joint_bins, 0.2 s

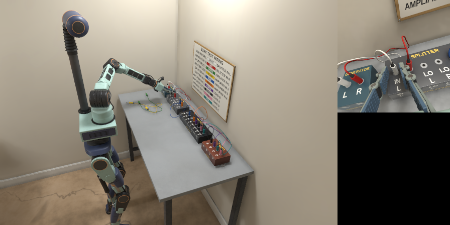R joints -75 75 -46 75 -32 11 99, 645 463 92, 82 4 -58, 4 -100 -1, 30. Torso joints 441. Base. Camera 41 -1360 1098, 25 80 -54, 95 -30 0

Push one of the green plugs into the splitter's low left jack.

119 119 125 142 128 126 128 56 128 128 128 128
